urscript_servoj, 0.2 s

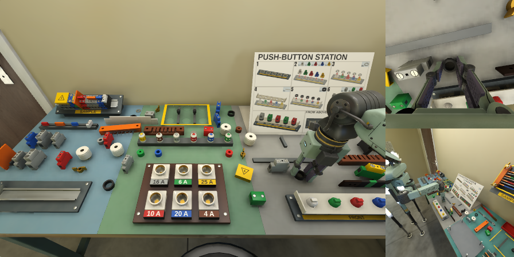R joints 83 107 -85 114 -72 87 22, 628 -171 24, 0 0 -100, 17 -99 0, 30. Torso joints 569. Base. Camera 232 31 483, 67 27 -69, 38 -93 0
servoj([1.4403, 1.8676, -1.4839, 1.9963, -1.2623, 1.5218, 0.3898])
rq_move(191)
set_torso([0.569])
set_base([0.000, 0.000, 0.0000])

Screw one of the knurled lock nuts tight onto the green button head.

servoj([1.4416, 1.8751, -1.4726, 1.9920, -1.2511, 1.5300, 0.3872])
rq_move(212)
set_base([0.000, 0.000, 0.0002])
